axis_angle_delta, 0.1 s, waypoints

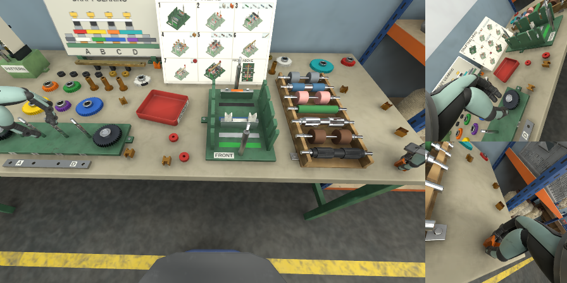R 418 -548 16, 0 0 -100, 70 -72 0, 10, tips 13 28 104, 18 50 105, 3 50 105. L 416 345 190, 1 0 -100, -91 42 -1, 22, tips 13 -22 105, 17 -56 105, 3 -56 105. Base. Head 0 42. Camera 197 0 458, 56 0 -83, 0 -100 0

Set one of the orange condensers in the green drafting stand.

right position: 0.1 0.0 5.0; rotation: -0.71 -0.22 0.67 0.6; gripper: 0.0; thumb: 0.1 0.9 -0.3; index: -0.1 -0.7 -0.3; middle: 0.0 -0.4 -0.2
left position: 0.0 0.0 0.0; rotation: -0.14 0.18 0.97 0.4; gripper: 2.1; thumb: 0.0 0.0 0.0; middle: 0.0 0.0 0.0
head: -0.6 -1.0
